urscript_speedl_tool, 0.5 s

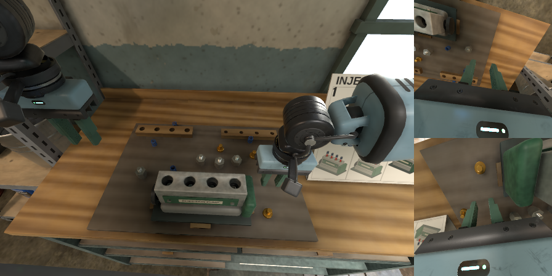R 167 407 214, 0 100 0, -100 0 4, 26. L -253 262 236, 0 100 0, -100 0 5, 33. Base. Head 3 48. Camera 472, 0 74 67, 100 0 0

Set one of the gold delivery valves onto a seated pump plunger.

speedl(in_tool([0.042, 0.006, 0.000, 0.00, 0.00, 0.00]), a=5) # right
rq_move(196) # right
speedl(in_tool([0.000, 0.000, 0.000, 0.00, 0.00, 0.00]), a=5) # left
rq_move(179) # left
set_base([0.000, 0.000, 0.000])
set_head([0.00, 0.00])
